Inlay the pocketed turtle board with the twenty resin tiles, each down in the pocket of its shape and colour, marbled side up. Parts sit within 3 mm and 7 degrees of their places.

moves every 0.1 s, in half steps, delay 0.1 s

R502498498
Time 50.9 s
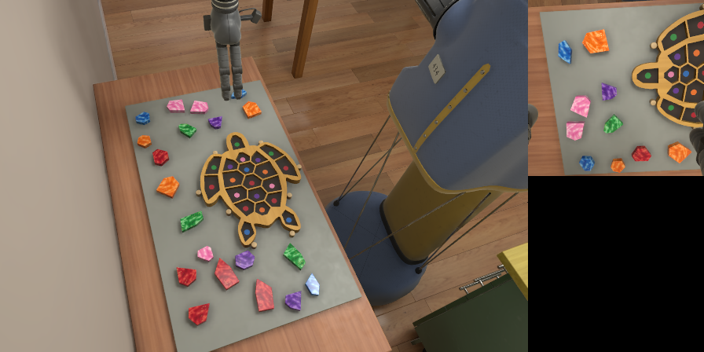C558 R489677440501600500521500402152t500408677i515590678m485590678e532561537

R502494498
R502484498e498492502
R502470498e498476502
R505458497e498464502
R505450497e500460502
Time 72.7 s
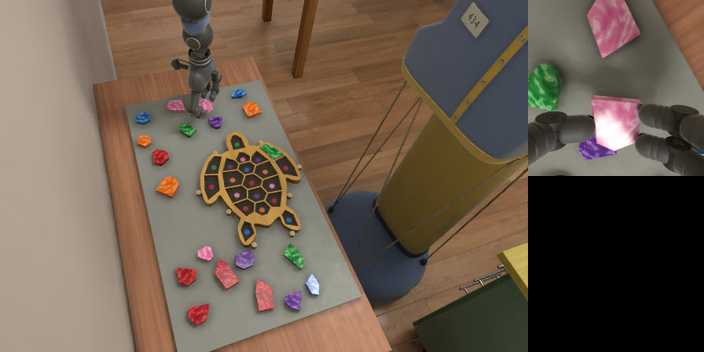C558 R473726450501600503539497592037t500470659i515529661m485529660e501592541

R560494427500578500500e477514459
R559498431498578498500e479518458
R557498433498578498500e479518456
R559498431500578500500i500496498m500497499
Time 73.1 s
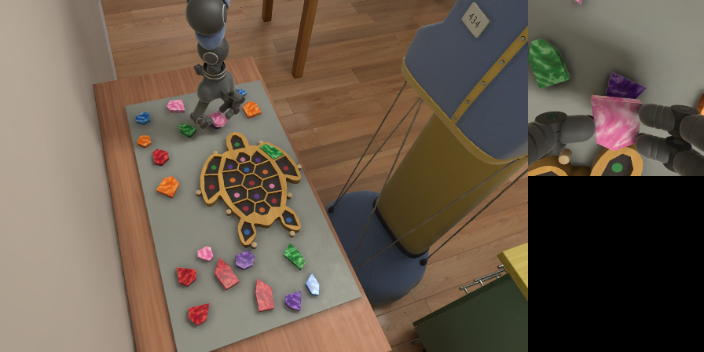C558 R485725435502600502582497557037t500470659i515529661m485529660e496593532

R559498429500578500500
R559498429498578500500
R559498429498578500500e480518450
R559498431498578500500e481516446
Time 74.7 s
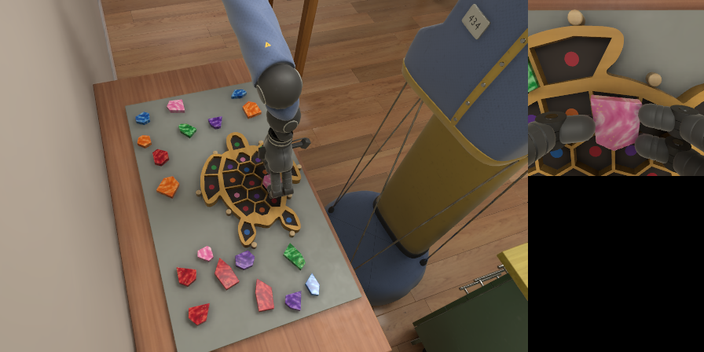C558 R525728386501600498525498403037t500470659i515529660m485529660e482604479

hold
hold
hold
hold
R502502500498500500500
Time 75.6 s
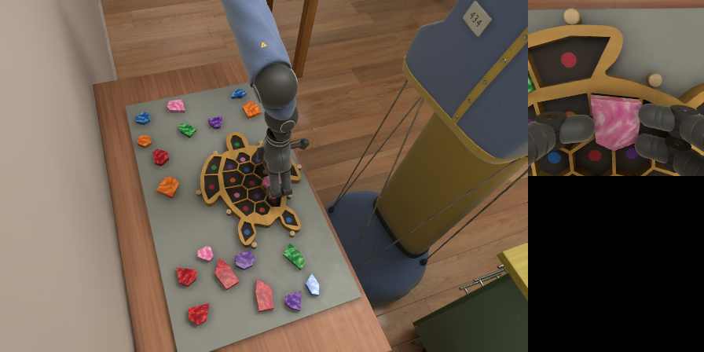C558 R524730386502600496524495403037t500470659i515529660m485529660e482606482

R502508498
R502508498
R504506499
R504502499
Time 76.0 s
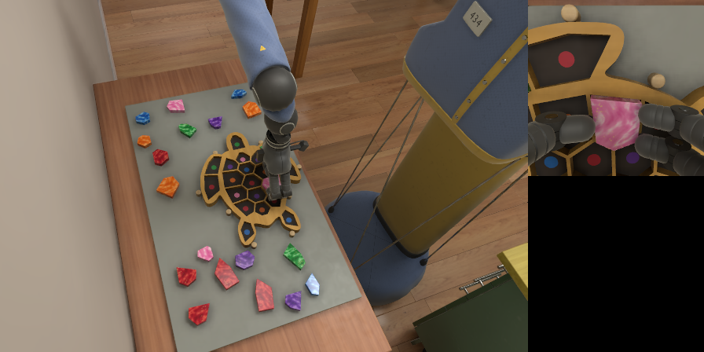C558 R524732386502600495525495403037t500470659i515529660m485529660e482607482

hold
R502498498
hold
Rt500503499i500497499m500498499
R502496498t500501500i500499500m500499500
R502492498t500499500i500501500m500501500
R502482498t500497500i500503500m500503500
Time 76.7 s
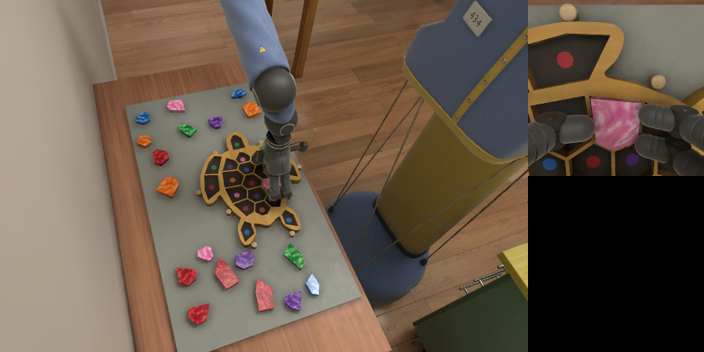C558 R524733386502600495525495403037t500470659i515529660m485529660e482608482

R501474496
R490468486500504500500t500498500i500502500
R477470469500510500500
R457478444502518500500e496484465
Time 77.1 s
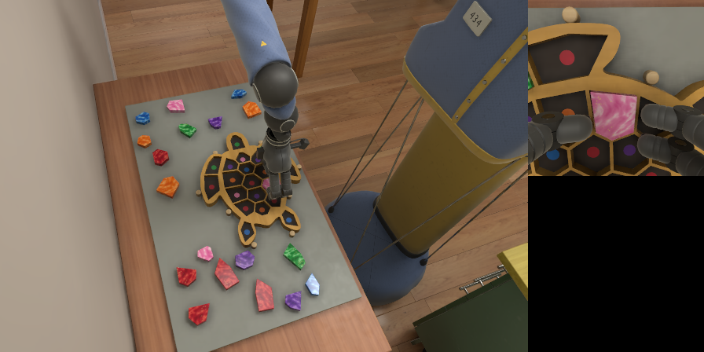C558 R523728385502600495524495403042t500467659i515532660m485531661e482605481

R443488423502526500500e498492445
R431494408502530500500e497496437
R424494403500530502500e502500433
R425500405500530502500e503506427
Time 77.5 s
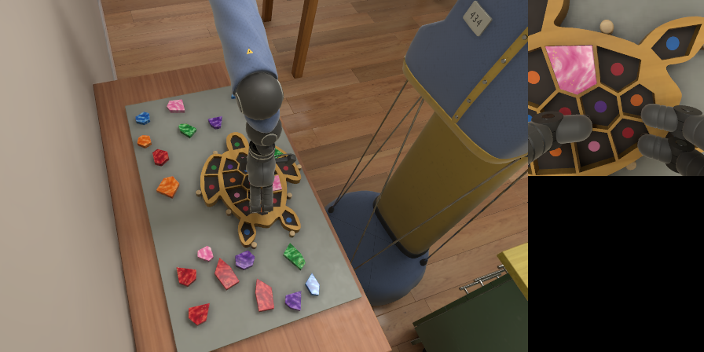C558 R512725370502600496507496400042t500467659i515532660m485532661e482603471

R422492403500532502500
R423504405502532502500
R425504407500530502500
R435516417500528502500
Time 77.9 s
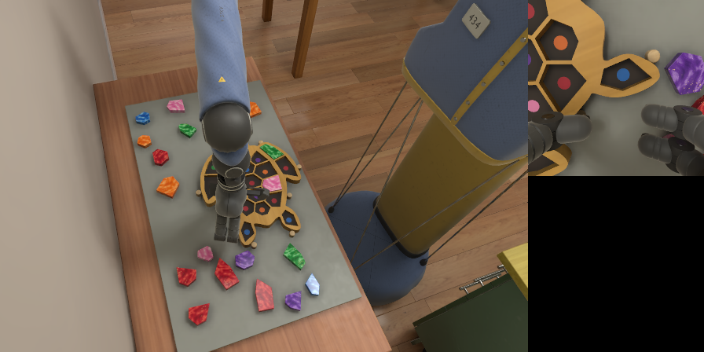C558 R495726350501600497485497401042t500467659i515532660m485532661e483604454

R447522430499522504500e514520433
R462526451499516504500
R479526472500510502500
R492530488
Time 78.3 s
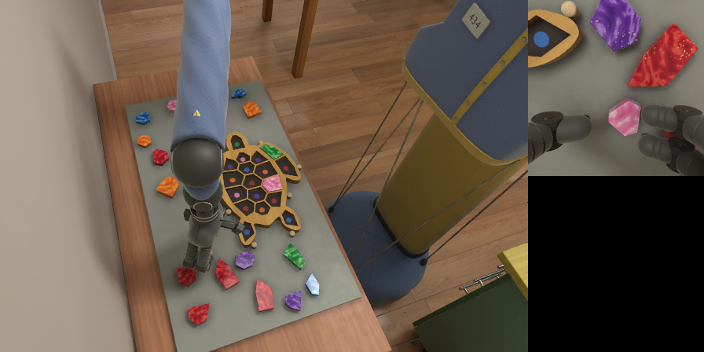C558 R483730336500600498469498405042t500467659i515532660m485532661e485608440

R499526496
R502516500
hold
hold
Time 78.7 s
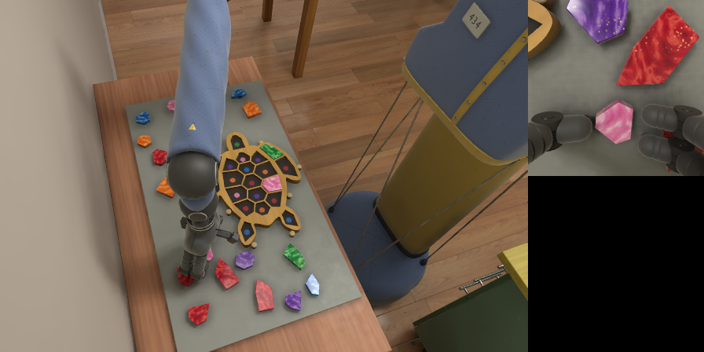C558 R481736334500600498467498406042t500467659i515532660m485532661e486612438

R504498499500500502500t500502500i500499500m500499500
R504498499t500507500i500495500m500494500
R506498499498500502500t500506500
Ri500495500m500494500
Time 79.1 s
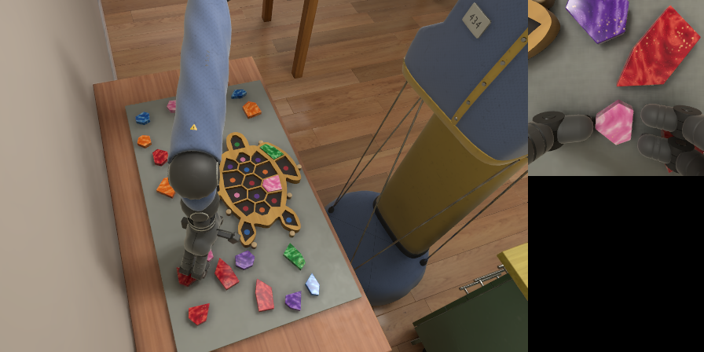C558 R482736334499600498467497406039t500469659i515531660m485530660e486612438

Rt500502500i500495500m500494500
Rt500502500i500495500m500494500
Rt500497500i500495500m500499500
Rt500499499i500499499m500499499
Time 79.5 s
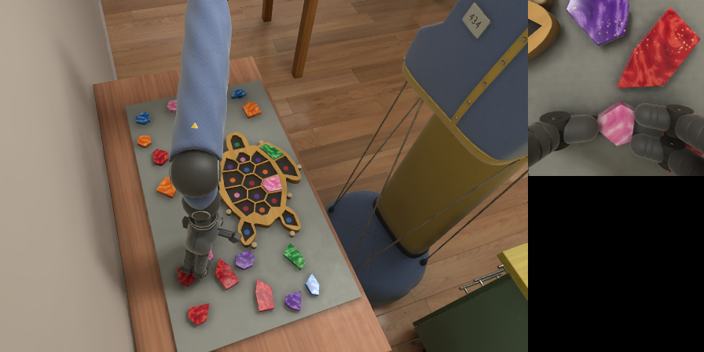C558 R482736334499600496467496406029t500473659i515525661m485524661e486612439

Rt500502498i500499499m500499499
Ri500500499
R502496500t500504499i500498500m500497499
R502484500
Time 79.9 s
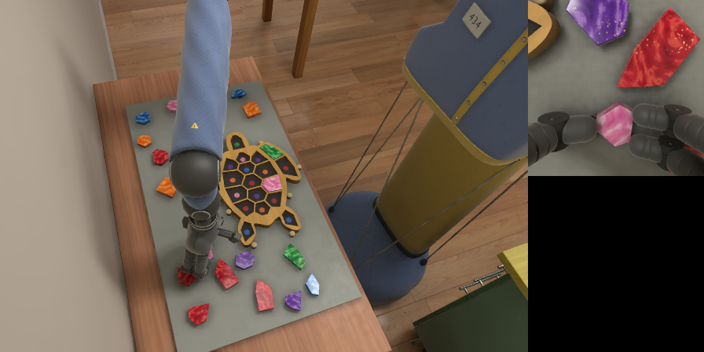C558 R482736334499600496467496406028t500472658i515524660m485523660e486612439

R504472503
R507458516502496500500t500504499i500498499m500496499
R512454535502492500500
R521460563500484500500i500497499m500495499e486468556
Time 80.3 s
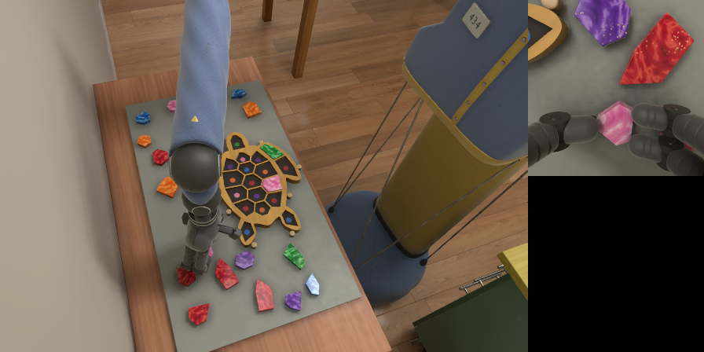C558 R482731336499600497468497405027t500473658i515523660m485523660e485609441

R527472586500478500500
R530482603500472500500
R535494612502470498500
R535500612502470498500
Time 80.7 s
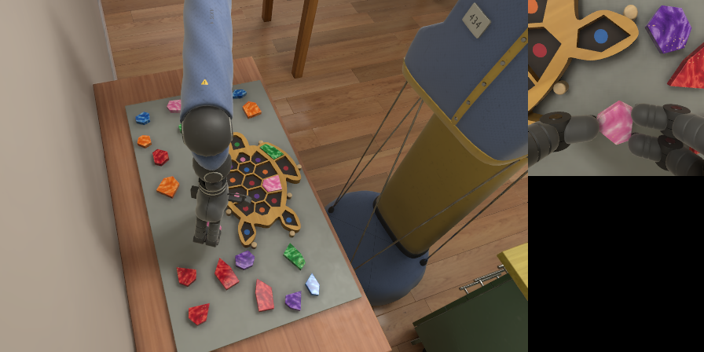C558 R487725352498600496482496402027t500473659i515523660m485522661e482603457

R535500614502470500500
R535498614502470500500
R535498614502470498500
R535502614502470498500e510484603
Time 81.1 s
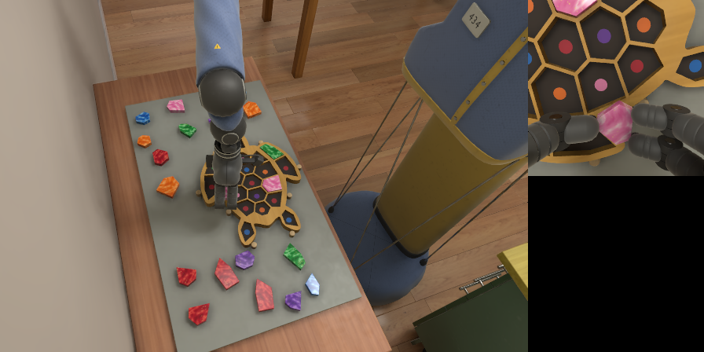C558 R494725376499600496504496400027t500473659i515523660m485522661e482602479

R535504612502470498500e514484604
R531506599500474498500e517494597
R526510584502478498500
R518510558502484500500
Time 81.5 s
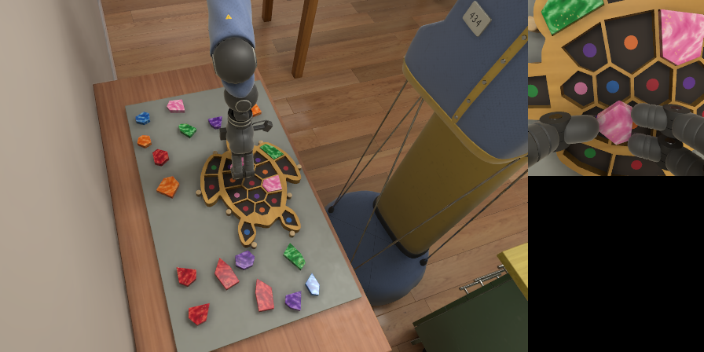C558 R501726399500600496524496403027t500473659i515523660m485522661e485599501

R512508535502490500500
R507504516
hold
Ri500498499m500495497
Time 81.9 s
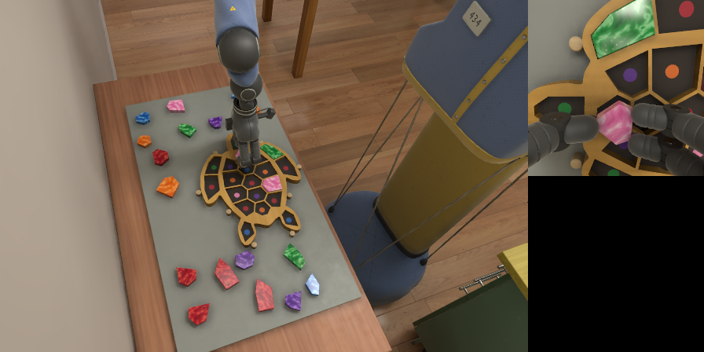C558 R503728408500600497532497405027t500473659i515523660m485522661e487600508

R504498501
R504498501
R504502501500498500500
R504504501500496498500
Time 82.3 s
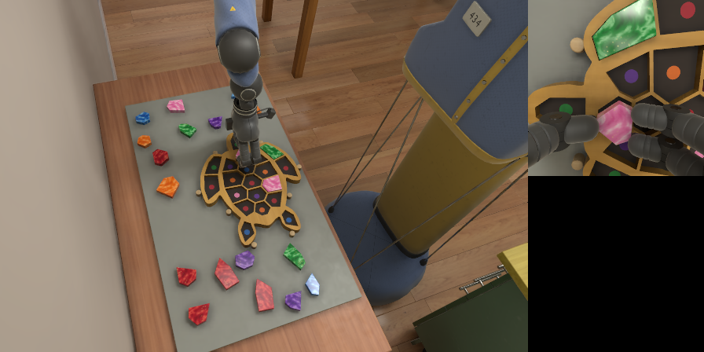C558 R503728408501600497532497405027t500473659i515523660m485522660e487600509

R504508501
R502508498500498500500
R502508498
R504506499
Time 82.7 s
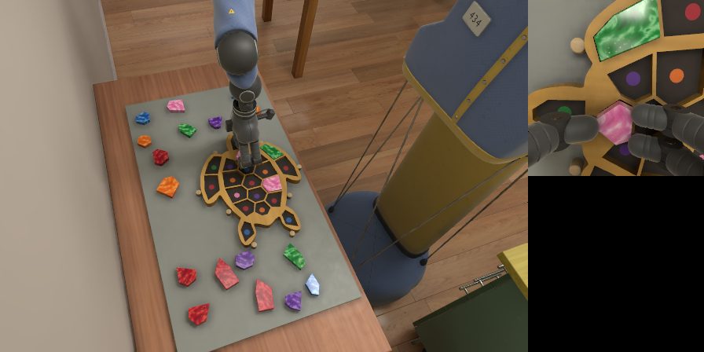C558 R503730408502600497534497406027t500473659i515523660m485522660e487602508

R504506499
R502506498
hold
hold
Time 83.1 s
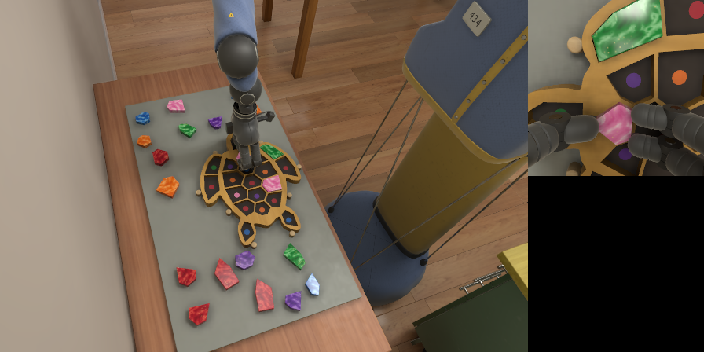C558 R504732408501600497534497406027t500473659i515523660m485522660e487603508

hold
Rt500502499i500499500m500497499
R502492500t500500499i500499500m500499500
R502484500t500498500i500502500m500502500
R500474498500502500500t500497500i500503500m500503500
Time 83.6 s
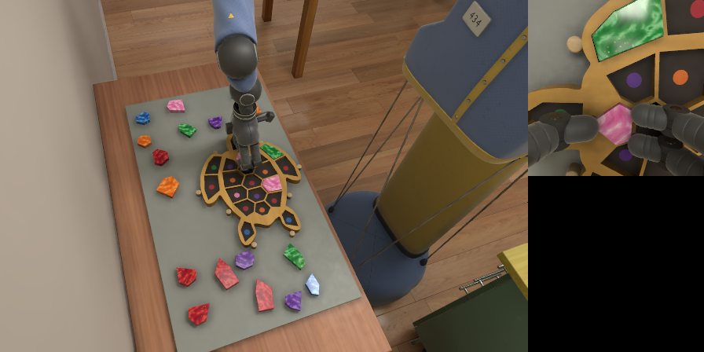C558 R503732408501600497534497406027t500473659i515523660m485522660e487603508

R488468498500512500500t500496500i500505500m500506500
R470468499500526500500t500491502i500511501m500512501e502480511
R441478498500546500500t500493501e503484509
R419486498500564500500m500507500
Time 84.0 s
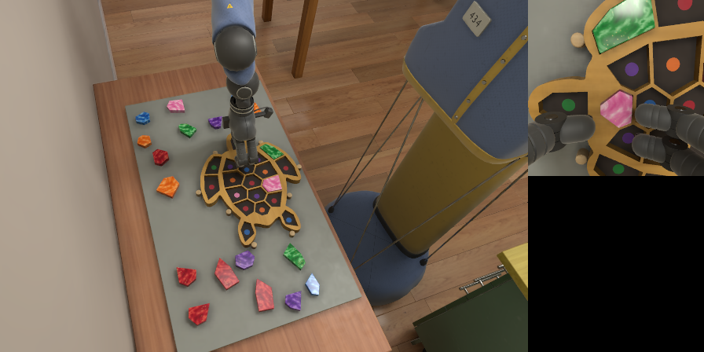C558 R500727408501600497526497403037t500468659i515528660m485528661e487599510

R403492497500576500500
R394498500500582500500
R391496497500584500500i500501500e497510491
R393496497502584502500e495508483
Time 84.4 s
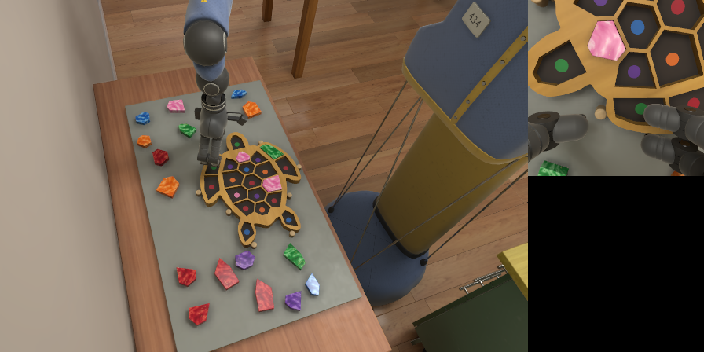C558 R481726408500600497474497403048t500463660i515534661m485535661e487600511

R393500495502586502500e494512477
R395506496500584502500
R403512497500574502500
R421522498500562502500
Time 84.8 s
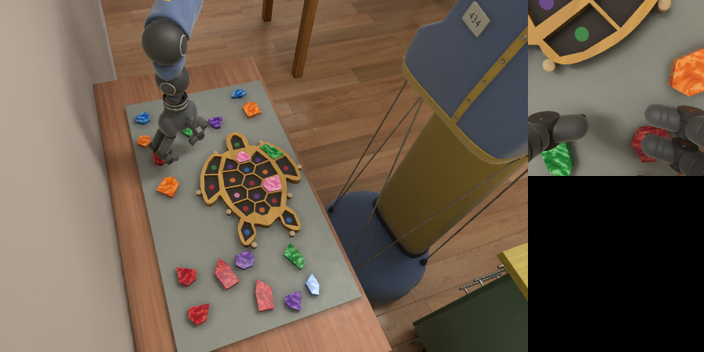C558 R457726408499600498423498436049t500463660i515535661m485535661e486602507

R445526498499544504500
R468526498499528504500
R488528498
R498526498e497514485
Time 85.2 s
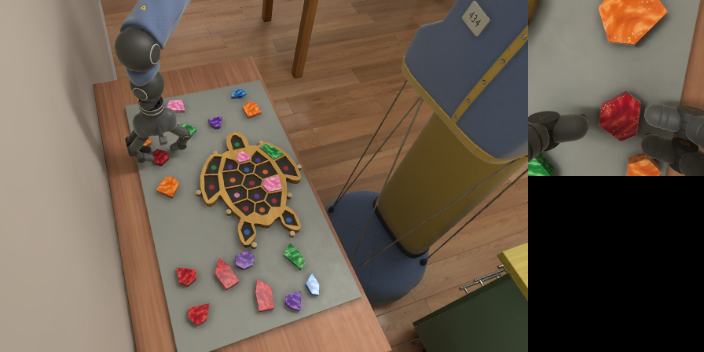C558 R444732408498600499406498466049t500463660i515535661m485535661e486608502

R502514498
R502502498500500502500
hold
hold
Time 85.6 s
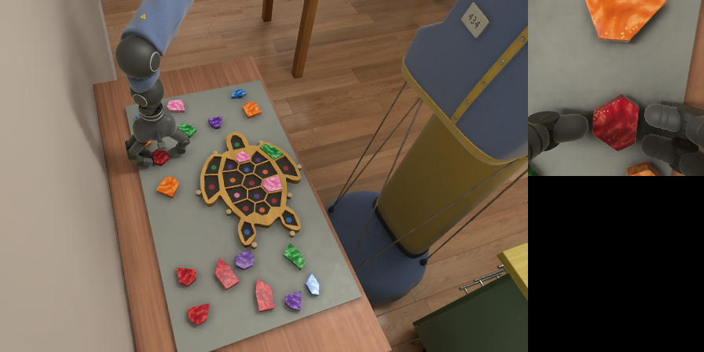C558 R444736408497600499405497468049t500463660i515535661m485535661e485609501

R504498501502502500500t500504499i500496499m500496499
Rt500505499i500495499m500495499
R504498501
R502498500t500504500i500495500m500495500
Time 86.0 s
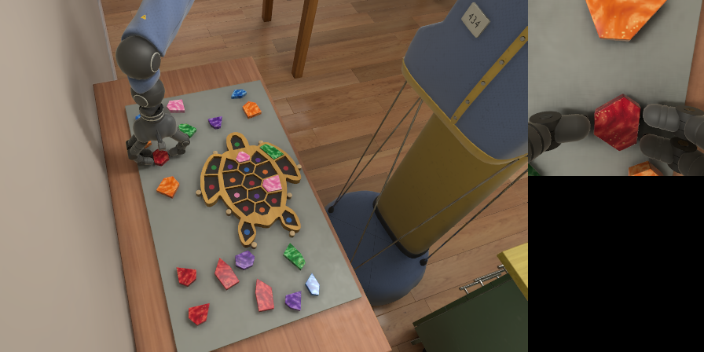C558 R444736408497600500405497468043t500466659i515532660m485532660e485609501

Rt500506500i500495500m500495500
Ri500495500m500495500
Rt500500499i500499499m500500499
Rt500502498i500498499m500498499
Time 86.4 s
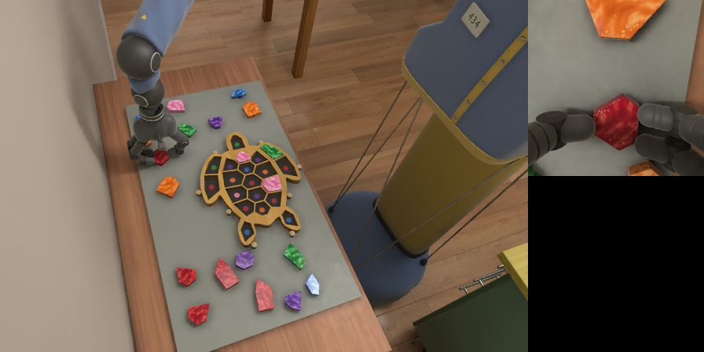C558 R444736408497600500405497468036t500470660i515528661m485528660e485609501

hold
R502496498t500503498i500497499
R504484499t500503499m500498499
R506470499500498500500
R519458493500488500500m500497499
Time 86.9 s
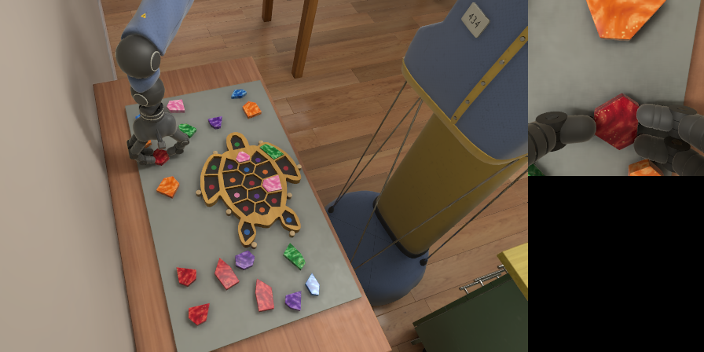C558 R444734408497600500405497468034t500471658i515528660m485528660e485609501

R541454487500474500500t500503499i500497499
R571460480500456500500
R596468472500438500500t500504499e498476500
R613482467500424498500
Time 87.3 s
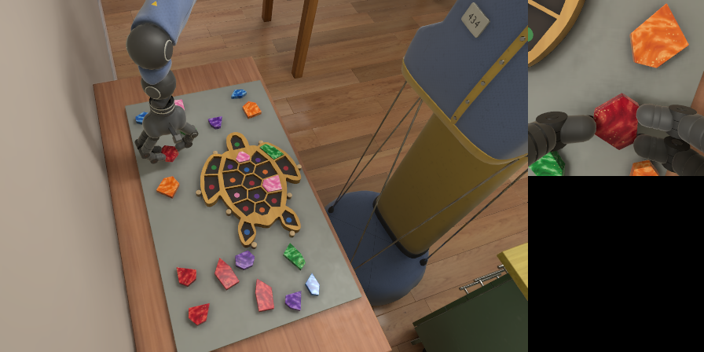C558 R454726405497600499415497447034t500470659i515527660m485528660e486604504

R622492463500416498500
R626498464500414498500e494492477
R628500464502416498500
R626500464502416498500
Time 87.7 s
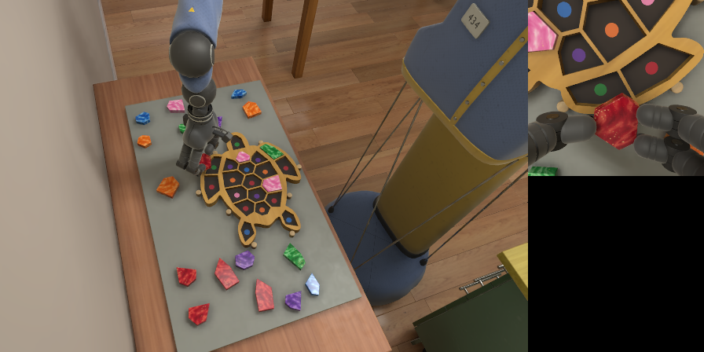C558 R479725398498600498460497409034t500471659i515527660m485528660e485600501

R622502463500416498500
R611506467500426498500e493500460
R594508474500438498500
R566508481500456498500
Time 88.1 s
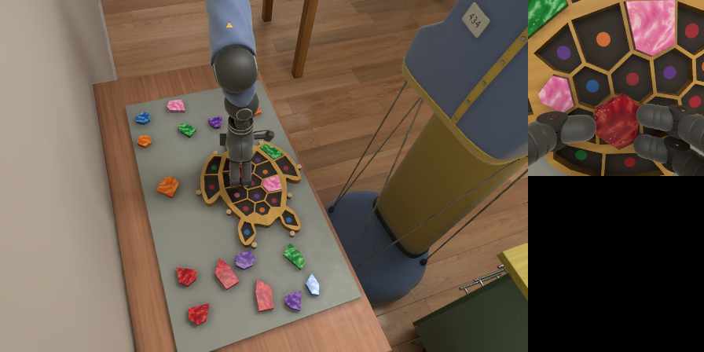C558 R503726391500600498515498401034t500471659i515527660m485528660e483600492

R545512488500472498500
R521506494500488498500
hold
hold
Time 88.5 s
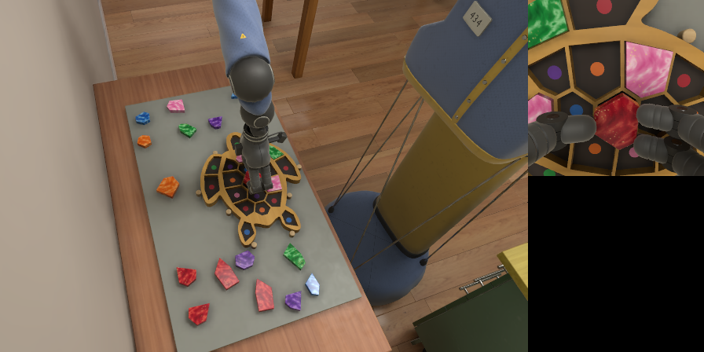C558 R510728388501600498532498405034t500471659i515527660m485528660e482601486

hold
R502498498
R500502498498500502500
R498506498
R500510498
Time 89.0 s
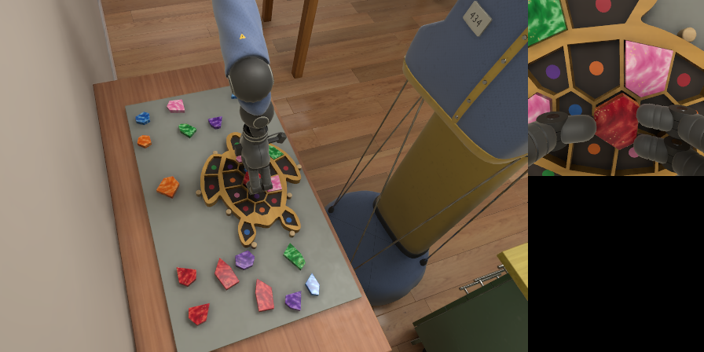C558 R510729388501600497532497405034t500471659i515527660m485528660e482602486

R502510498
R504508499
R502508498
R502508498
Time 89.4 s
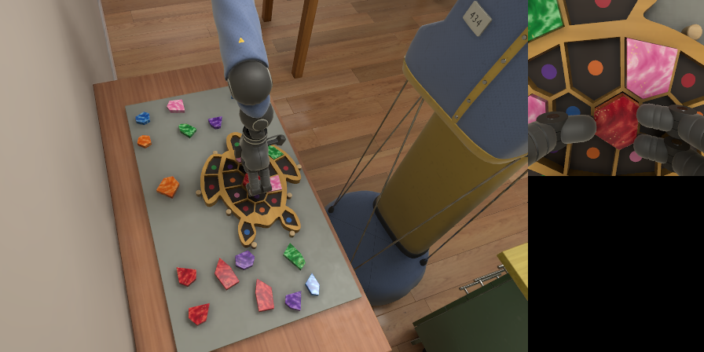C558 R510731388501600497532497405034t500471659i515527660m485528660e483603486

R502506498
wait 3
Rt500502499i500498499m500498499
R502494498t500501500i500499500m500499500
R502484498t500498500i500502500m500502500
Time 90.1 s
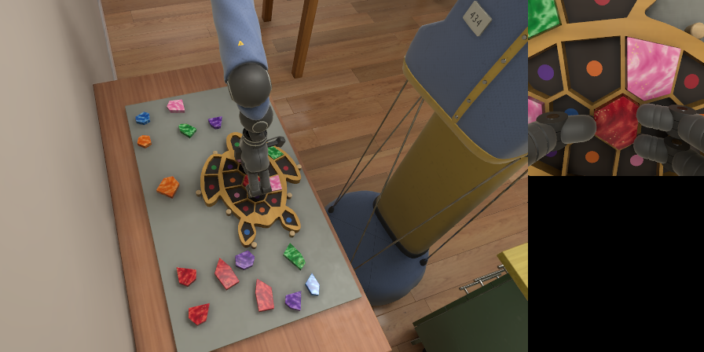C558 R510733388501600497532497405034t500471659i515527660m485528660e483604486

R505474497t500497500i500503500m500503500
R511468486500508500500
R520468469500518500500
R532476445502530500500e495494438
